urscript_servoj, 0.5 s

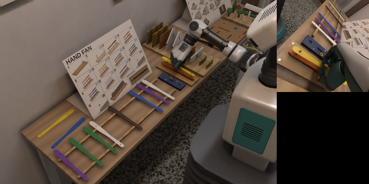R joints 21 46 85 81 -93 -82, 456 -407 827, 13 -1 -99, 15 99 1, 2, tips 17 33 107, 18 58 108, 6 44 71, -10 41 63, -22 39 57. Torso joints 324. Base. Camera -22 700 1866, 38 -58 -72, -84 -55 0
servoj([0.3716, 0.7946, 1.4831, 1.4183, -1.6150, -1.4240])
rq_move(249)
set_thumb([0.017, 0.033, 0.107])
set_index([0.018, 0.058, 0.108])
set_middle([0.006, 0.044, 0.071])
set_ring([-0.010, 0.041, 0.063])
set_little([-0.022, 0.039, 0.057])
set_torso([0.324])
set_base([0.000, 0.000, 0.0000])

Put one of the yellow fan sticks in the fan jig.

servoj([0.4167, 0.7308, 1.3872, 1.3493, -1.6665, -1.4577])
rq_move(255)
set_thumb([0.017, 0.035, 0.105])
set_index([0.018, 0.055, 0.107])
set_little([-0.021, 0.039, 0.057])
set_base([0.000, 0.000, -0.0001])
